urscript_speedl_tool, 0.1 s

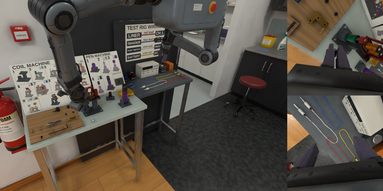R 166 425 1307, -17 98 11, -17 -14 97, 94. L -312 559 761, -8 88 48, 34 -43 84, 11. Base. Camera 1523, 2 51 86, 100 -5 0

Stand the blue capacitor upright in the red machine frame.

speedl(in_tool([0.000, 0.000, 0.000, 0.00, 0.00, 0.00]), a=5) # right
rq_move(0) # right
speedl(in_tool([0.008, 0.130, -0.003, -0.77, 0.66, 1.11]), a=5) # left
rq_move(255) # left
set_base([0.000, 0.000, 0.00])
